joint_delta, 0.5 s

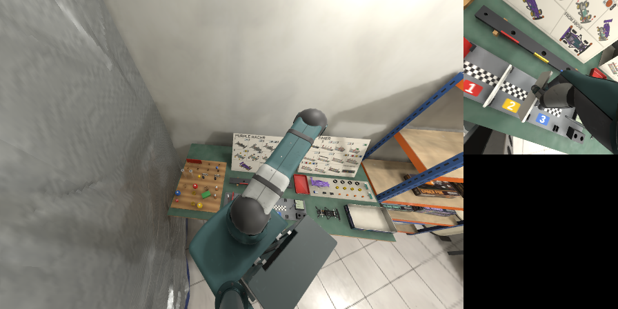R joints 79 65 127 -15 -20, 112 -262 114, -30 47 -83, 41 -72 -56, 0, tips 42 67 110, 20 46 120, 4 48 120. Torso joints 910. Base. Camera -4 125 1053, 45 -38 -81, -65 -76 0

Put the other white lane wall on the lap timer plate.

R574559445490375500t496501500i500499500m501500500
